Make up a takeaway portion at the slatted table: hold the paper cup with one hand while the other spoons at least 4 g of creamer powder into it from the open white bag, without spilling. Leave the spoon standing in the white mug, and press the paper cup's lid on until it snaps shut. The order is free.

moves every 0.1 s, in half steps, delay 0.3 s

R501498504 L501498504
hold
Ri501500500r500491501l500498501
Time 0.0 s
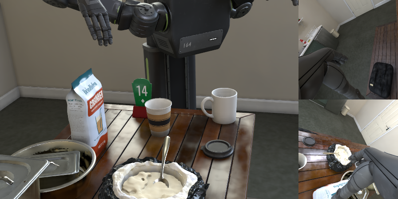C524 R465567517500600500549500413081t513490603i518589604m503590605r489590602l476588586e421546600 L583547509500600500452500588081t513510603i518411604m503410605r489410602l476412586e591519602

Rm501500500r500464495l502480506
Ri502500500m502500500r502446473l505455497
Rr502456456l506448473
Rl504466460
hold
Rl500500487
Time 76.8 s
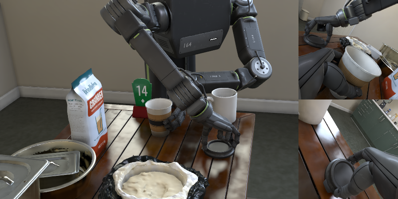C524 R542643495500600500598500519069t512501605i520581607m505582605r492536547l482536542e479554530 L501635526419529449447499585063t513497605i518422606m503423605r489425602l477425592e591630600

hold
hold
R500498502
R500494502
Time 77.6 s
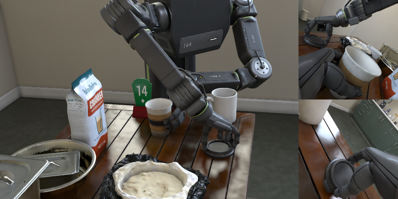C524 R541642494500600500598500519069t513501605i520581607m504582605r492536547l482536542e479553530 L501635526419529449447499585063t513497605i518422606m503423605r489425602l477425592e591630600

R457422535
R442410549
R426402561e414432563
R416398569
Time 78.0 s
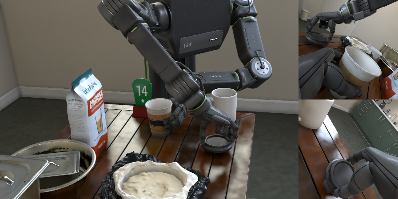C524 R539636496500600500598500519069t513501605i520581607m504582605r492536547l482536542e475547534 L501635526419529449447499585063t513497605i518422606m503423605r489425602l477425592e591630600

R408404573
R403416578
R400438581
R397460584
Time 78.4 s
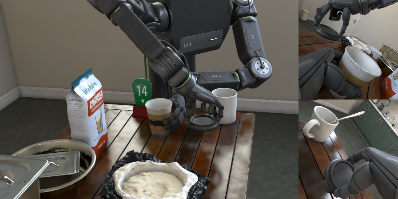C524 R526619506500600499598500519069t513501605i520581607m504582605r492536547l482536542e461536545 L501635526419529449447499585063t513497605i518422606m503423605r489425602l477425592e591630600

R402484581
R414502572
R433512557
R454518542
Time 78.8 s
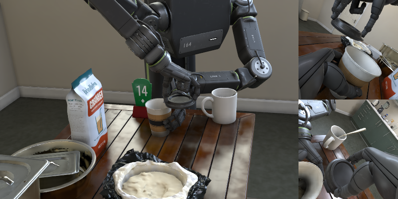C524 R512612516500600499598500519069t513501605i520581607m504582605r492536547l482536542e446531560 L501635526419529449447499585063t513497605i518422606m503423605r489425602l477425592e591630600

R473514525
R485510514t499512500i500497500m501490500
hold
hold
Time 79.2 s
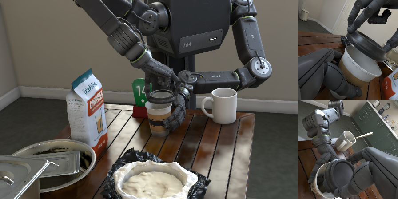C524 R502614525500600500598500519069t513501605i520581607m504582605r492536547l482536542e440532567 L501635526419529449447499585063t513497605i518422606m503423605r489425602l477425592e591630600

hold
hold
hold
hold
